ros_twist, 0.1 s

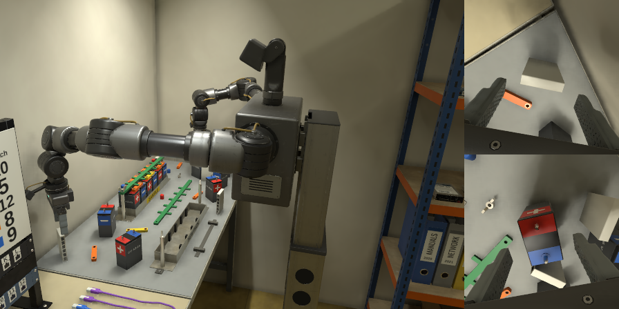R 453 -536 130, 0 0 -100, -53 -85 0, 75. L 673 253 124, 0 0 -100, 74 -67 0, 84. Base. Camera -57 1128 749, 19 -92 -33, -98 -21 5

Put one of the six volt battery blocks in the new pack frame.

right_twist: {linear: {x: -0.002, y: 0.000, z: -0.148}, angular: {x: 0.05, y: 0.04, z: 0.04}}
right_gripper: {position: 0.075}
left_twist: {linear: {x: 0.000, y: 0.000, z: 0.000}, angular: {x: 0.00, y: 0.00, z: 0.00}}
left_gripper: {position: 0.084}
cmd_vel: {linear: {x: 0.000, y: 0.000}, angular: {z: 0.00}}
